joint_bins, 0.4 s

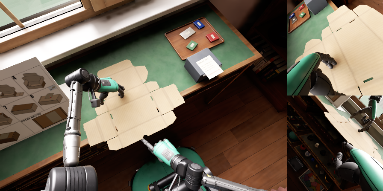R joints -21 18 -45 110 -35 -43 43, 261 7 724, 15 5 -99, 93 34 16, 0, tips 32 83 87, 27 143 97, 5 40 64, -10 37 59, -21 38 54. L joints 58 5 -44 33 62 -76 -73, 555 90 807, -9 22 -97, -5 97 23, 77, tips 15 0 125, 23 -94 125, 7 -90 125, -10 -40 66, -21 -39 60. Torso joints 327. Base. Camera 256 43 1476, 34 -12 -93, -45 -89 -5

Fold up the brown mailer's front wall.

128 131 127 151 139 109 115 0 128 128 128 128 128 127 128 128 128 128 128 128 128 128 128 128 128 128 127 128 128 128 231 128 128 128 128 128 128 128 125 128 128 128 128 128 128 128 128 128 128 128
